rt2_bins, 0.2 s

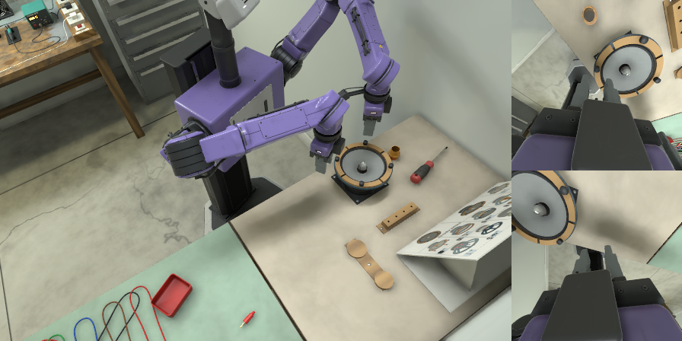R 426 -35 190, -1 0 -100, 18 -98 0, 30. L 448 169 174, 0 0 -100, 45 -89 0, 30. Base. Camera 743 -567 1000, -45 39 -80, 75 65 -10

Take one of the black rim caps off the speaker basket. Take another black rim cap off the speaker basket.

0 159 148 121 128 128 148 174 128 128 114 128 128 128 174 128 128 128
